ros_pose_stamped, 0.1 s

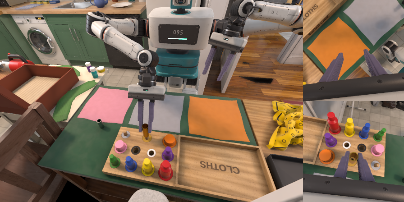R 622 -66 101, 57 4 -82, 7 -100 0, 24. L 332 181 178, 28 -19 -94, -56 -83 0, 62. Base. Camera 913 46 553, -69 -19 -70, -22 97 -5
right_pose: {position: {x: 0.6220, y: -0.0657, z: 0.1009}, orientation: {x: -0.954, y: -0.033, z: -0.297, w: 0.011}}
right_gripper: {position: 0.0242}
left_pose: {position: {x: 0.3318, y: 0.1806, z: 0.1783}, orientation: {x: 0.941, y: -0.291, z: 0.166, w: 0.050}}
left_gripper: {position: 0.0620}
base: {forward: 0.0000, left: 0.0000, turn_left: 0.000}

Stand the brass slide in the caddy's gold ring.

right_pose: {position: {x: 0.6220, y: -0.0656, z: 0.0969}, orientation: {x: -0.954, y: -0.033, z: -0.297, w: 0.010}}
right_gripper: {position: 0.0157}
left_pose: {position: {x: 0.3317, y: 0.1806, z: 0.1783}, orientation: {x: 0.941, y: -0.291, z: 0.166, w: 0.050}}
base: {forward: 0.0000, left: -0.0001, turn_left: 0.000}
